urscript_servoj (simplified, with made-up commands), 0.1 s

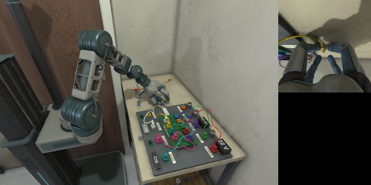R joints 58 -109 26 117 35 10 -4, 565 72 28, 65 -9 -75, 59 68 44, 35, tips 0 -27 157, 25 0 157, 0 27 157, -27 0 157. Torso joints 542. Base. Camera 295 -598 562, 14 82 -56, 98 -20 -5
servoj([1.0144, -1.9047, 0.4599, 2.0451, 0.6118, 0.1732, -0.0767])
rq_move(199)
set_thumb([0.000, -0.027, 0.157])
set_index([0.025, 0.000, 0.157])
set_middle([0.000, 0.027, 0.157])
set_ring([-0.027, 0.000, 0.157])
set_torso([0.542])
set_base([0.000, 0.000, 0.0000])

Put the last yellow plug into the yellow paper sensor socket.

servoj([1.0031, -1.9099, 0.4703, 2.0434, 0.6308, 0.1801, -0.0740])
rq_move(217)
set_thumb([0.000, -0.022, 0.155])
set_index([0.017, 0.000, 0.154])
set_middle([0.000, 0.018, 0.153])
set_ring([-0.017, 0.000, 0.153])
set_base([0.000, 0.000, -0.0001])
